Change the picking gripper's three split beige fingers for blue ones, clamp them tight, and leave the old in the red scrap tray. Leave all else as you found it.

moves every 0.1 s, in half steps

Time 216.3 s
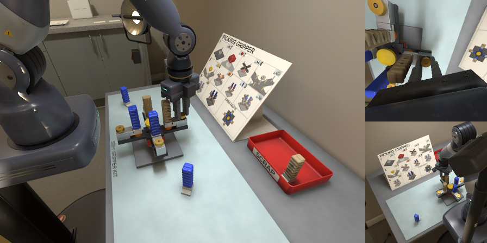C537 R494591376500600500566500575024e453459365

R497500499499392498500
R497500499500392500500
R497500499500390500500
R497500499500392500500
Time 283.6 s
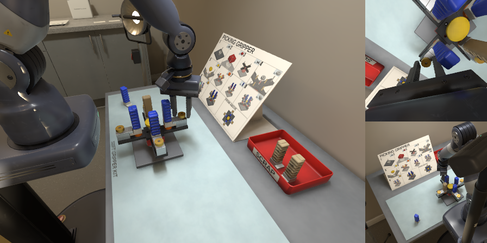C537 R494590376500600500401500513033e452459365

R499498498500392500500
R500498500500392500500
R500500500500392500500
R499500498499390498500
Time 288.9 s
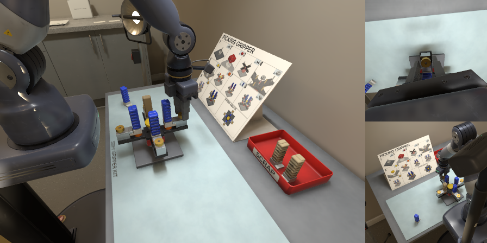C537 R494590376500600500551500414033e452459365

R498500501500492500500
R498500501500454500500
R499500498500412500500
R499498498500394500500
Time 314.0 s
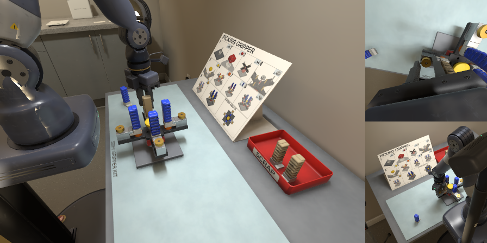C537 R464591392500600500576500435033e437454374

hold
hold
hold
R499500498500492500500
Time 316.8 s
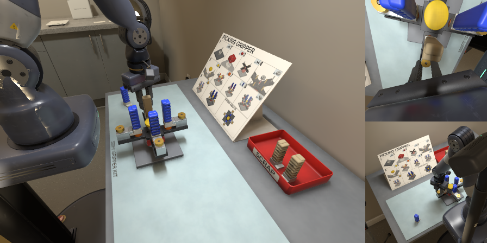C537 R464590392500600500439500421023e437454373

R499500498500392500500
R499500498500392500500
R499500498500390500500
R499500498499398498500
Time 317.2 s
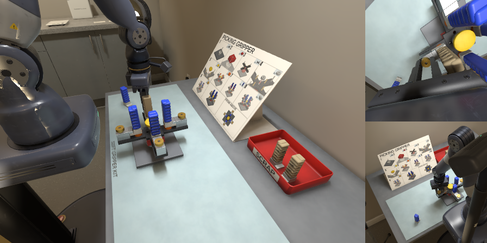C537 R464590392500600500516500401023e437454373

R499500498499436498500
R499500498500478500500
hold
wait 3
R499500498500500500510
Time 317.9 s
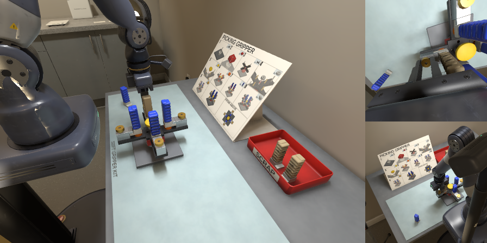C537 R464590392500600500534500406023e437454373

hold
hold
hold
R500498500500524500500
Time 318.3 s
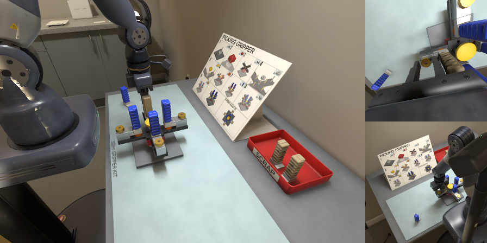C537 R464591391500600500534500406033e437454373

R500498500500568500500
R501500497501598502500
R501500497503608501500
R499500498502610499500
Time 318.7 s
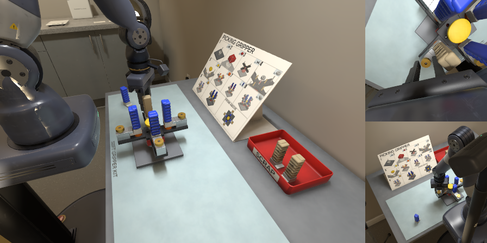C537 R464591391500600500481500402033e437454373

R499498498500608500500
R500498500500608500500
R500500500500608500500
R499500498501610502500
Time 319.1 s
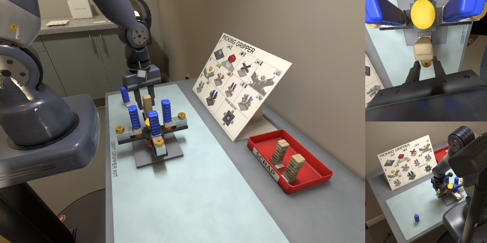C537 R464590392501600500410501456033e437454373

R499500498501610502500
R499498498500608500500
R499498498500610500500
R499500498503610501500
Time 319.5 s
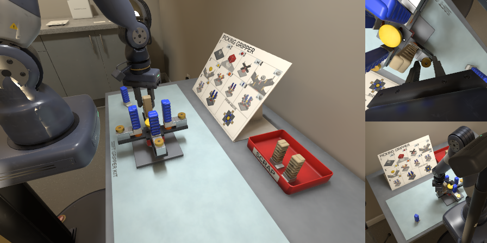C537 R464590391500600500407500536033e437453373

R500500500503610501500
R500500500500608500500
R499500498500610500500
R499500498501608502500
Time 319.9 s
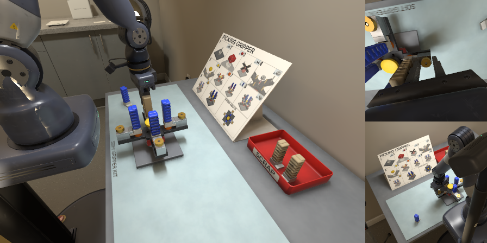C537 R464591391500600500463500593033e437454373

R499498498501610502500
R500498500500610500500
R500500500500608500500
R499500498502610499500
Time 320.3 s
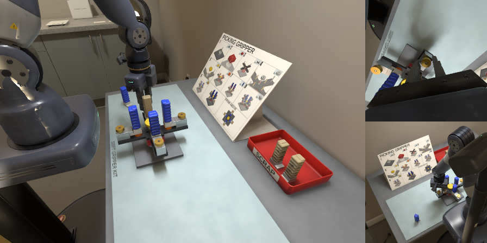C537 R464590392500600500543500590033e437454373

R499498498502610499500
R499498498500608500500
R499500498501608502500
R500500500501610502500
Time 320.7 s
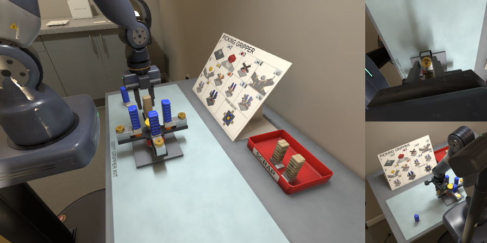C537 R464590391500600500592500540033e437454373

R502500499500610500500
R501500497500608500500
R499498498502608499500
R499498498502584499500
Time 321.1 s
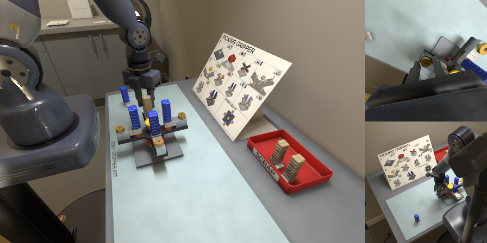C537 R464590391500600500587500450033e437454373

R499500498500542500500
R499500498
hold
R500498500500498500467
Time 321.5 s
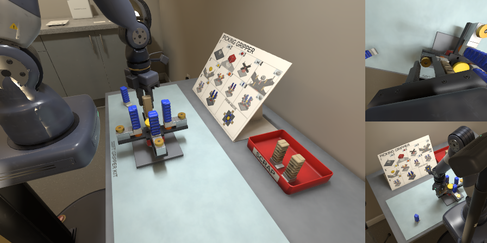C537 R464590391500600500576500435033e437454373

hold
R499500498
hold
R499500498500476500500
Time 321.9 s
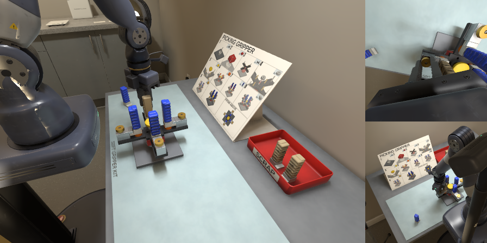C537 R464590392500600500576500435024e437454373

R499500498500432500500
R499500498500402500500
R499500498499392498500
R499500498499390498500
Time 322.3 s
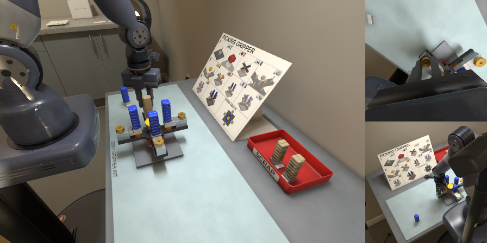C537 R464590392500600500600500494024e437454373

R499500498499390498500
R499500498499390498500
R499500498500392500500
R499500498500392500500
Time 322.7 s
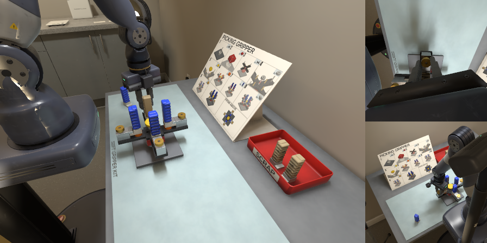C537 R464590392500600500573500569024e437454373

R499500498500390500500
R499500498500392500500
R499500498499392498500
R499500498499390498500
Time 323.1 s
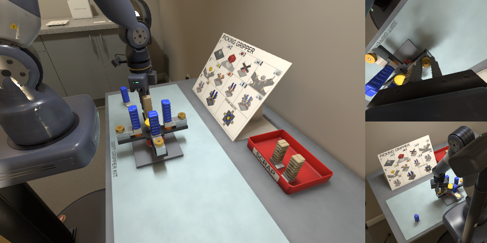C537 R464590392500600500498500600024e437453373

R499500498500392500500
R499500498500392500500
R499500498499392498500
R499500498499390498500
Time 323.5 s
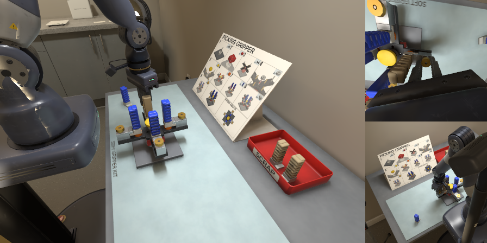C537 R464590392500600500426500567024e437453373

R499500498499390498500
R499500498499390498500
R499500498499390498500
R499500498499392498500
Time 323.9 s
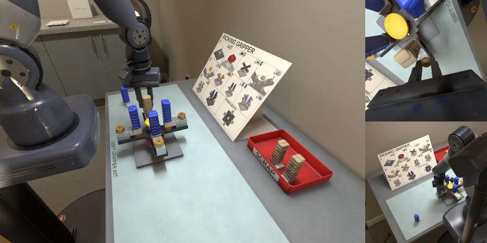C537 R464590392500600501400500502024e437453373

R499500498499390498500
R499500498499392498500
R499500498499390498500
R499500498499392498500
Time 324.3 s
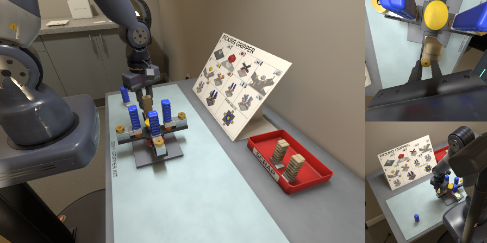C537 R464590392500600500439500421024e437454373

R499500498501390497500
R499500498502392499500
R499500498500392500500
R499500498500416500500
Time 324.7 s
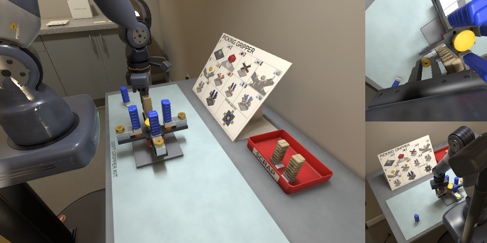C537 R464590392500600500517500401024e437453373

R499500498500460500500
hold
hold
R499500498500500500510
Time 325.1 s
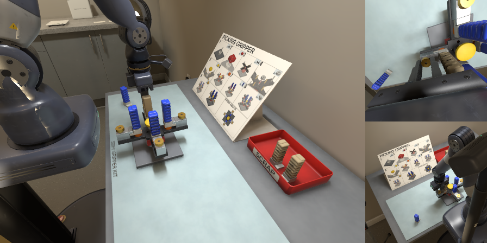C537 R464590392500600500534500406024e437453373

hold
hold
hold
R500500500500508500500
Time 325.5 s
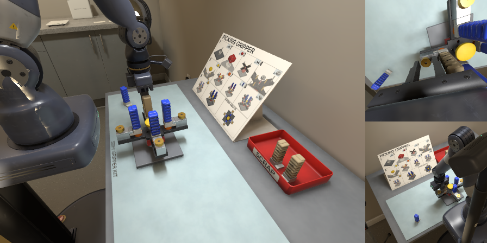C537 R464590391500600500534500406034e437453373

R500500500500546500500
R501498497502588499500
R501498497502604499500
R499500498500608500500
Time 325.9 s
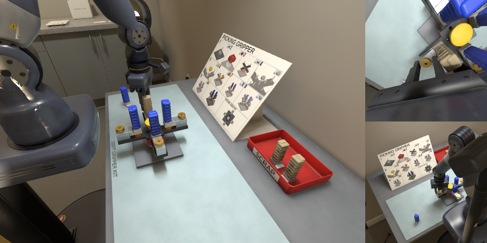C537 R464590391500600500480501402034e437453373

R499500498501608502500
R499498498501610502500
R499498498500610500500
R500500500500608500500
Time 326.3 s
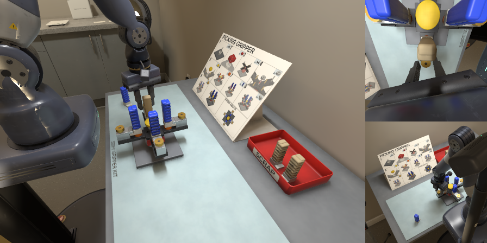C537 R464590391500600500415500448034e437453373

R500500500500608500500
R499500498501610502500
R499500498503610501500
R499500498500608500500
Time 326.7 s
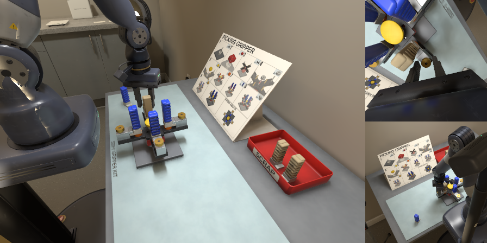C537 R464590391500600500402500517034e437453373

R499498498500608500500
R500498500500610500500
R500500500501608502500
R499500498503608501500
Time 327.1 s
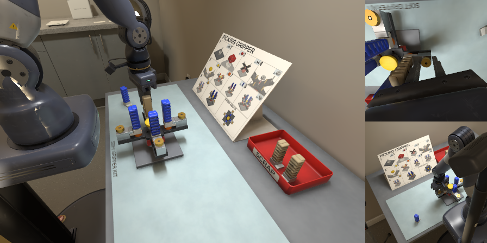C537 R464590392500600500454500589034e437454373

R499500498502608499500
R499498498500608500500
R499500498501608502500
R500500500501610502500
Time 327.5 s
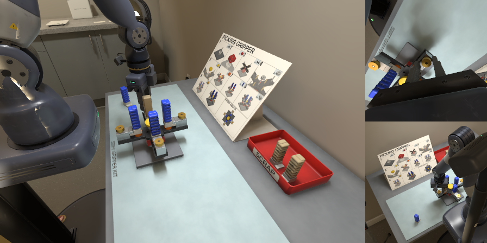C537 R464590391500600500534500594034e437453373

R500500500500610500500
R499498498500610500500
R499498498502608499500
R499500498500608500500
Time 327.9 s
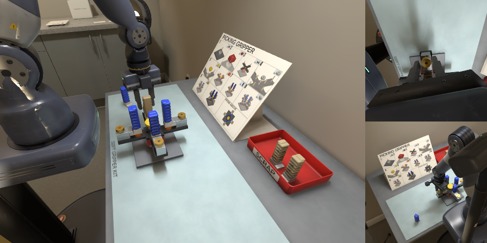C537 R464590391500600500588500548034e437453373

R499500498500606500500
R500500500500610500500
R500498500502612499500
R499498498503602501500
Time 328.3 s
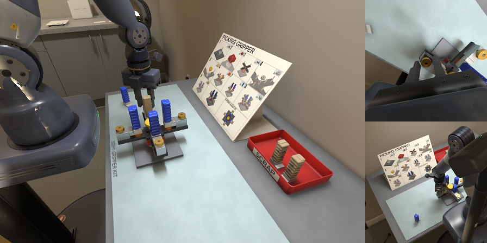C537 R464590392500600500591500459034e437453373

R499498498501562502500
R499500498500522500500
hold
R499500498500500500466
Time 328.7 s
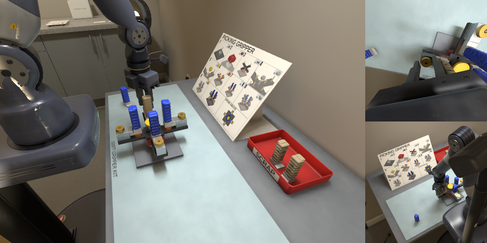C537 R464590391500600500576500435034e437453373

hold
hold
hold
R500498500500492500500
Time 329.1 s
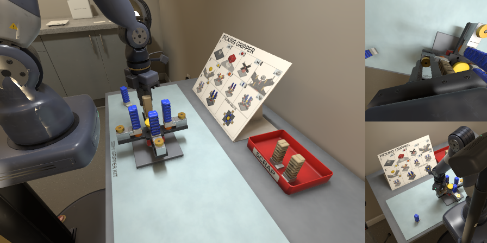C537 R464590391500600500576500435022e437453373

R500498500500454500500
R500498500499414498500
R500498500499396498500
R500498500500390500500
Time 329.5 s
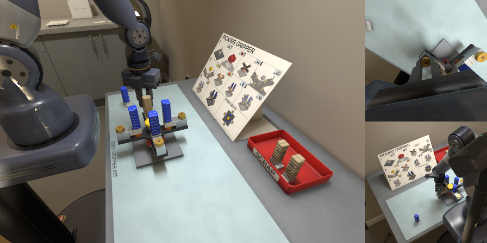C537 R464590391500600500599500484022e437453373

R500498500500392500500
R500498500499390498500
R499498498499390498500
R499498498500392500500
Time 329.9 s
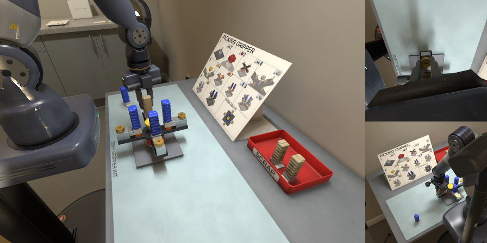C537 R464590391500600500579500562022e437453373

R499498498500392500500
R499498498500390500500
R499498498500390500500
R499498498499392498500
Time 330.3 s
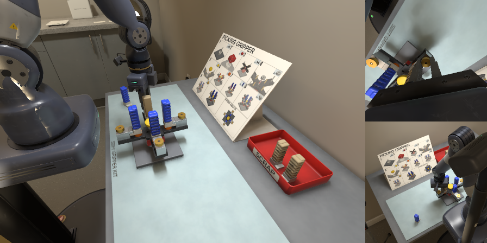C537 R464590392500600500508500600022e437453373

R499498498499392498500
R499498498500390500500
R499498498500390500500
R499498498499392498500
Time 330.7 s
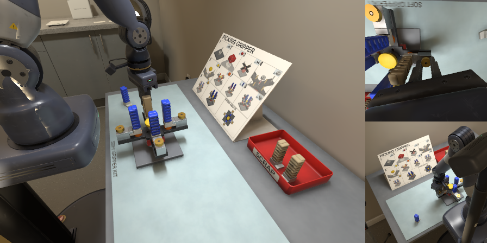C537 R464590392500600500432500574022e437453373

R499498498499392498500
R498498496499390498500
R498498496499390498500
R498498496499392498500
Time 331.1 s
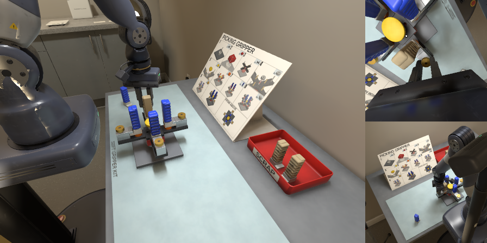C537 R464590392500600500400500501022e437453373

R499498498499392498500
R501498497499392498500
R501498497499390498500
R501498497499392498500
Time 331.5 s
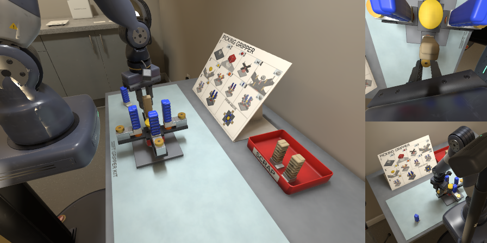C537 R464590392499600500431500427022e437453373

R501498497501392497500
R501498497501390497500
R501498497501390497500
R501498497501400497500
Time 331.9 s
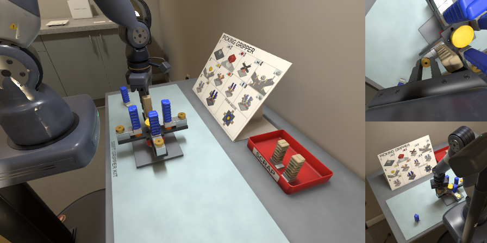C537 R464590392499600500507500400022e437453373

R501500497499438498500
R501500497499476498500
hold
hold
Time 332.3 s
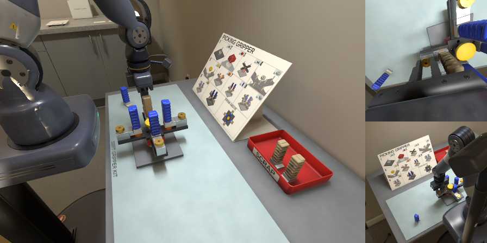C537 R464590391500600500534500406022e437453373

R501500497500500500511
hold
hold
R500498500
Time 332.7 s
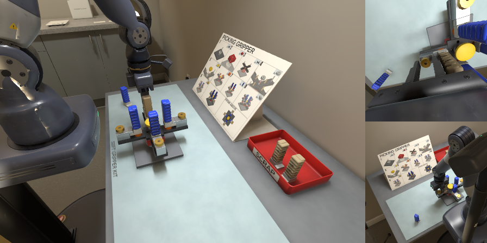C537 R464590391500600500534500406033e437453373

R498498501500524500500
R499500498502566499500
R499500498500594500500
R499498498500604500500
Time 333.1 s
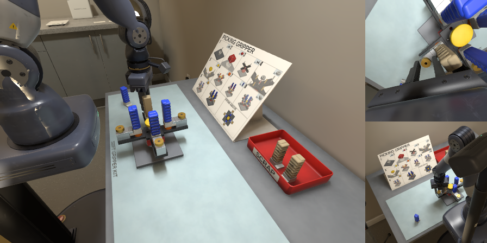C537 R464590391500600500493500400033e437453373

R500498500500604500500
R499500498500604500500
R499500498500604500500
R499500498500604500500
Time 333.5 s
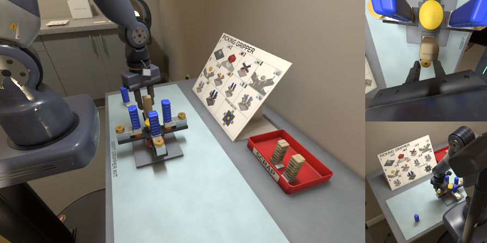C537 R464590391500600500418500443033e437453373

R500500500503604501500
R500500500503602501500
R499498498500604500500
R499498498500604500500
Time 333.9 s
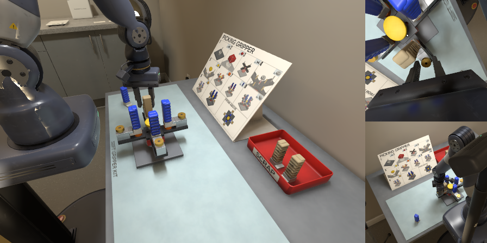C537 R464590392501600500401501517033e437453373

R499500498501604502500
R499500498501604502500
R499500498500604500500
R500498500500606500500
